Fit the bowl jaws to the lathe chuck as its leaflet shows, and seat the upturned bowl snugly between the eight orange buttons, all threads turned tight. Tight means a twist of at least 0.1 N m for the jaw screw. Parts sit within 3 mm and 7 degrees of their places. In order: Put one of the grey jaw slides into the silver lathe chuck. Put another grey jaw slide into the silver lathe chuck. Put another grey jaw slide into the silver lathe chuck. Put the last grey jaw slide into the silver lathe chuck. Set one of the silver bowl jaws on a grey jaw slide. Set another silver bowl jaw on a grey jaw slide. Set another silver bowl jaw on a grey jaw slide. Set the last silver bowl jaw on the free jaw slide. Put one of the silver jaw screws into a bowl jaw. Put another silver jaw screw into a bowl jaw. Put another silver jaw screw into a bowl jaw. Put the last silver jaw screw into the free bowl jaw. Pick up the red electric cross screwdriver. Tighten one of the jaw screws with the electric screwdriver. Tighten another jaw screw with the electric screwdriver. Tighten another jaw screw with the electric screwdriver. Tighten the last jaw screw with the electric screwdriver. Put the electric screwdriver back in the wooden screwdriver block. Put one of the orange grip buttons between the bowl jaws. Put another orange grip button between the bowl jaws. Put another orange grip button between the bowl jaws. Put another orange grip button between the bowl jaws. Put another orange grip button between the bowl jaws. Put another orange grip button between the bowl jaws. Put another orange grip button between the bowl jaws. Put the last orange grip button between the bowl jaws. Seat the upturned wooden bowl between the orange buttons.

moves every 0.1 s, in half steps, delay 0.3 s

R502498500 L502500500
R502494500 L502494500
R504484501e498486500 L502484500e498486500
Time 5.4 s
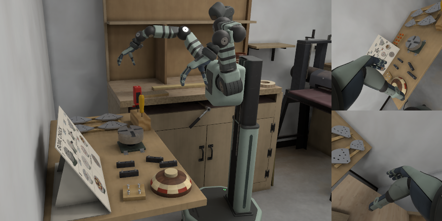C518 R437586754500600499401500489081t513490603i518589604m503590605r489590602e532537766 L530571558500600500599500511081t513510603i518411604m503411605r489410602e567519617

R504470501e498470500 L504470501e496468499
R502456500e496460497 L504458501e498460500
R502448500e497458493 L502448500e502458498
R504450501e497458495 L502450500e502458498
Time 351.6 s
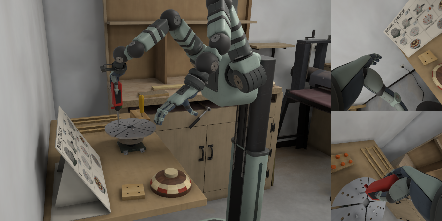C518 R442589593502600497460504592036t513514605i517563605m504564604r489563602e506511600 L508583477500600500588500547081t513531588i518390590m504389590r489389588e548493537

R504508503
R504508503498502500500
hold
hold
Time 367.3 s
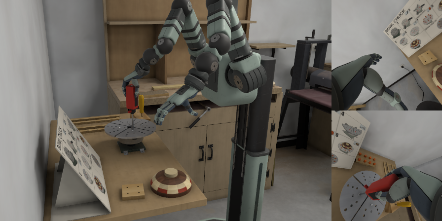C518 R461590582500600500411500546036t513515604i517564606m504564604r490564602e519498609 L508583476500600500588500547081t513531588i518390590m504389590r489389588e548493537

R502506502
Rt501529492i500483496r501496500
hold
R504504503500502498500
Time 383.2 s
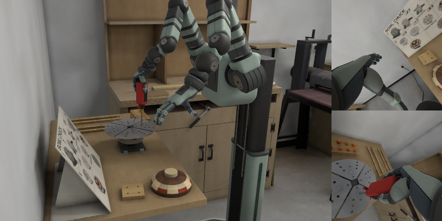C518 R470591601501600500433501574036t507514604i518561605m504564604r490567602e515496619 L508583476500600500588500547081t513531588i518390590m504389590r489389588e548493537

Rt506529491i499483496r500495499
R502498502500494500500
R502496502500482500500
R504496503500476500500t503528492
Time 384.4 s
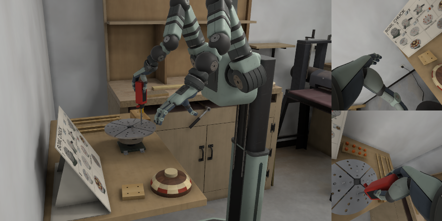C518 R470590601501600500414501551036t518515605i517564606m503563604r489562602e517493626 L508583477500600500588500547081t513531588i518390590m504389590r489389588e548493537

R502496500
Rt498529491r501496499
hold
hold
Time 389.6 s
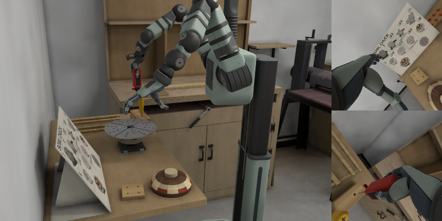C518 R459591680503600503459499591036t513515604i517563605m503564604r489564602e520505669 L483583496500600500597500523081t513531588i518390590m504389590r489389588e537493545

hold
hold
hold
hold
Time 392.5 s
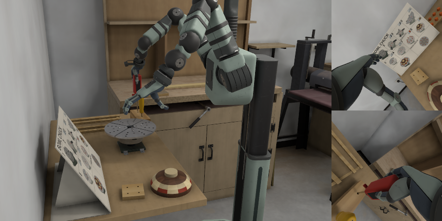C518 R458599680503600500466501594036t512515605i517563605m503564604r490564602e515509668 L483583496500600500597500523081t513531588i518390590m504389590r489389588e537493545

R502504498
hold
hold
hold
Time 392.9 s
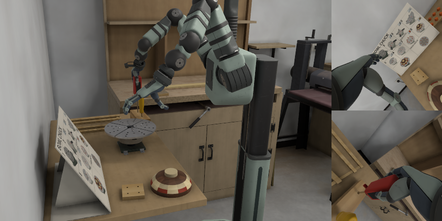C518 R459601680503600500466501594036t512515605i517563605m503564604r490564602e514510668 L483583496500600500597500523081t513531588i518390590m504389590r489389588e537493545

R502504498
R502516498
R502526498
R504538499
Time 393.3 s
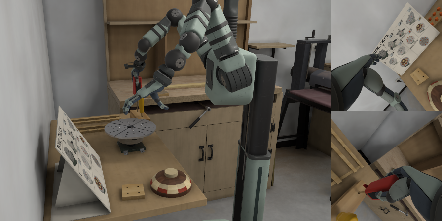C518 R459602680503600500466501594036t512515605i517563605m503564604r490564602e513510668 L483583496500600500597500523081t513531588i518390590m504389590r489389588e537493545

R504554499496500497500t504529491r500496500
R504566503
R497536504
R504516499
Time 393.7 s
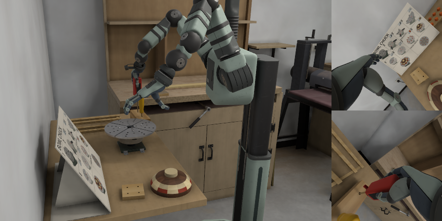C518 R458604680502600502466499594036t510514604i517563605m504564604r490565602e512512668 L484582495500600500597500523081t513531588i518390590m504389590r489389588e536493545

R509502496t501529491i500483496m500493499
hold
hold
R500498498
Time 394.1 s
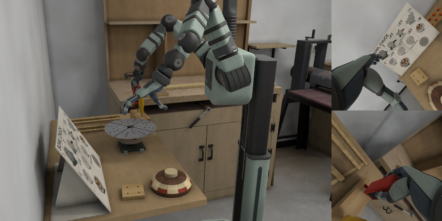C518 R458615680504600500467501594036t513515604i517563605m503564604r490564602e507517668 L482583497500600500597500523081t513531588i518390590m504389590r489389588e537493545

R500500498t500522495i499487498m500495499
Rt500508499i500496500m500498500r500499500
Rt500499500i500501500m500501500r500501500
hold
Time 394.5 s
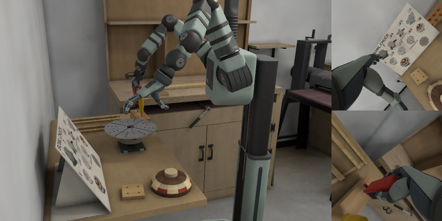C518 R459615680503600500467501594036t512515604i518563605m503564605r490564602e507517668 L483583496500600500597500523081t513531588i518390590m504389590r489389588e537493545

Ri500501500m500501500r500501500
Rt500499500m500501500r500501500
Rt500497500i500502500m500503500r500503500
Rt500493500i500506500m500507500r500506500
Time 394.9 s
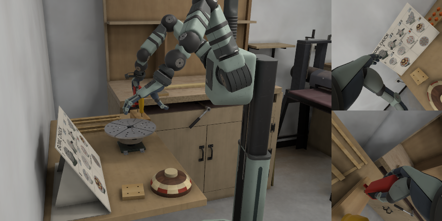C518 R459615680503600500466501594040t512513605i518565606m503566605r489566603e507517668 L483582496500600500597500523081t513531588i518390590m504389590r489389588e537493545

Rt500491500i500510499m500510500r500509500
Rt500491500i500511500m500511500r500510500
Rt500491500i500509500m500510500r500510499
Rm500505500r500506499
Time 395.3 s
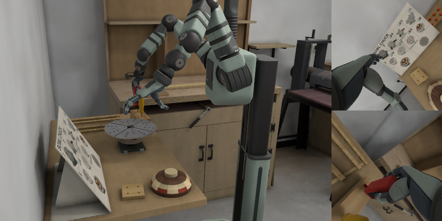C518 R459615680504600500466501594046t512510605i518568606m503569605r489569603e507517668 L483583496500600500597500523081t513531588i518390590m504389590r489389588e537493545

hold
Rt501499500m500499500
hold
hold
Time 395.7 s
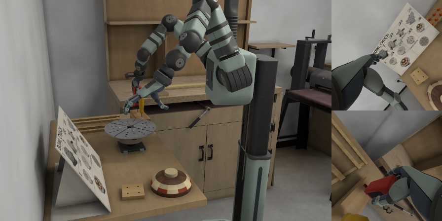C518 R459615680504600500467501594069t512499605i518580606m503581605r489580602e507517668 L483583496500600500597500523081t513531588i518390590m504389590r489389588e537493545

R502488500
R502476500
R502456500
R502438498
R504430499
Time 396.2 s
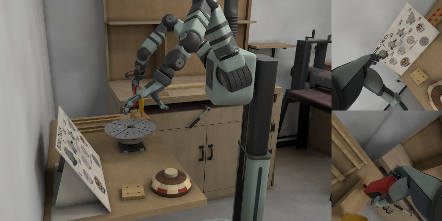C518 R459613680503600500467501594069t513498605i518580606m503580605r489581602e508516668 L483583496500600500597500523081t513531588i518390590m504389590r489389588e537493545

R504432499e527474499
R502450500e518484500
R502470500e509492496
R500486500e501496496
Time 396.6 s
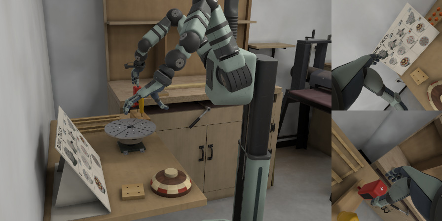C518 R459600680503600500466501594069t513498605i518580606m503580605r489581602e513510668 L483583496500600500597500523081t513531588i518390590m504389590r489389588e537493545

Re496500497
hold
hold
hold
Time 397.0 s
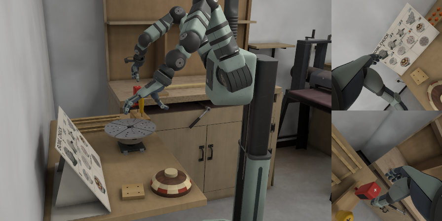C518 R459595680504600500466502594069t513498605i518580606m503580605r489581602e517507668 L483582496500600500597500523081t513531588i518390590m504389590r489389588e537493545

B500497505
B501493513
R502498500 B501487522
B502482531
B502477540
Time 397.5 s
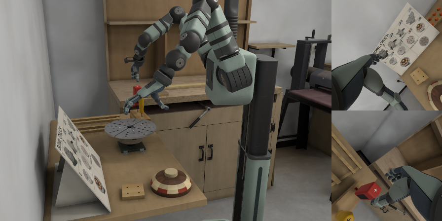C518 R458595680504600500466502594069t513498605i518580606m503580605r489581602e516507668 L484583496500600500597500524081t513531588i518390590m504389590r489389588e537493545

B503473548
B504468556
B504465562
B505462567
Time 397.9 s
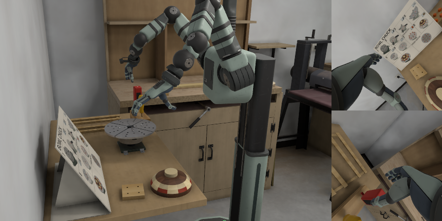C518 R449594675504600500457501590069t513498605i518580606m503580605r489581602e508507669 L491583494500600500594500533081t513531588i518390590m504389590r489389588e540493548

B506460571
B506458575
B506456577
B506455579
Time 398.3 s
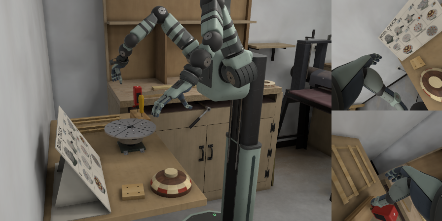C518 R432594664503600501441502581069t513498605i518580606m503580605r489581602e491507669 L508583494500600500587500550081t513531588i518390590m504389590r489389588e545493556

B506455580
B506456579
B506457576
B506459573
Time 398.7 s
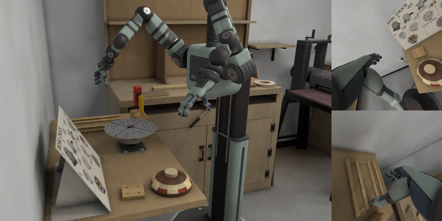C518 R414594645503600501424502565069t513498605i518580606m503580605r489581602e470507664 L527583498500600500572500569081t513531588i518390590m504389590r489389588e549493567

B505461569
B505464564
B504467558
B503471551
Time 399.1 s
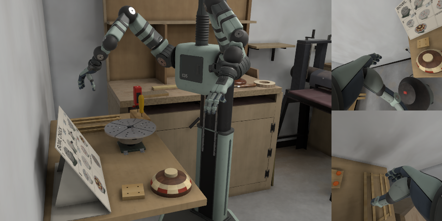C518 R399595620503600502409502542069t513498605i518580606m503580605r489581602e447507651 L547582508500600500552500586081t513531588i518390590m504389590r489389588e551493581

B503476543
B502480536
B501485527
B501490518
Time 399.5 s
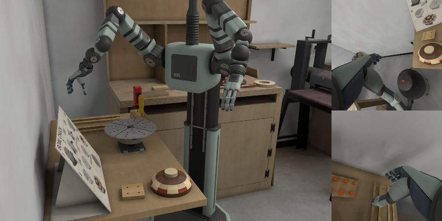C518 R394595602503600503403502526069t513498605i518580606m503580605r489581602e436507641 L559582517500600500536500593081t513531588i518390590m504389590r489389588e550493589

B501495508
hold
hold
hold
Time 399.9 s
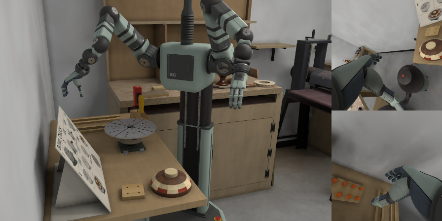C518 R393595594502600503402502519069t513498605i518580606m503580605r489581602e433507637 L563582521500600500529500596081t513531588i518390590m504389590r489389588e549493592

hold
hold
hold
Rr500499500
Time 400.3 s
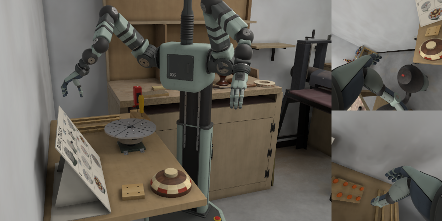C518 R393594593502600503402502519069t513498605i518580606m503580605r489581602e432507637 L564583521500600500529500596081t513531588i518390590m504389590r489389588e549493592

Rt500498500i501503500m500502500r500491500
Rt500494499i501506499m501505500r501469491
Rt500492499i502507499m502508500r502457471
Ri501506499m502508500r502465458
Rm501505500r502483466
hold
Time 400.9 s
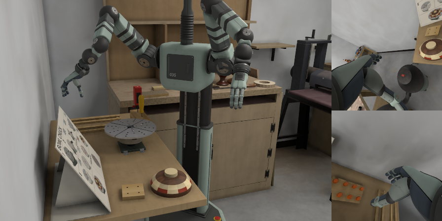C518 R393594593502600503402502519074t513496605i518583605m503582605r490569601e432507637 L564583521500600500529500596081t513531588i518390590m504389590r489389588e549493592

Rr500499494
Rr500500496
R504508503
R504520503500498500500t500504501i500499500m500499500
